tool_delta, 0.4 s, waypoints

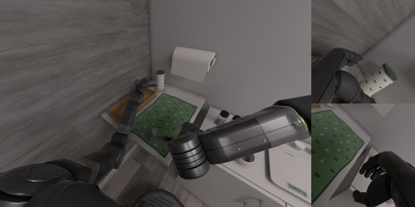R 113 406 218, 8 99 14, 44 -16 88, 38, tips 15 20 124, 21 73 125, 4 73 125, -12 74 122, -27 76 109. L -43 400 672, 76 11 65, 65 1 -76, 96, tips 15 12 123, 21 -106 124, 4 -106 125, -13 -107 122, -28 -104 102. Base. Head 22 40. Camera 1389, -1 68 74, 100 1 0

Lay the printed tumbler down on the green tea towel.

R528480512499500500499t500500500i500500500m500500500r500500500 L481467554502512499500t500500500 B500500500 E499500
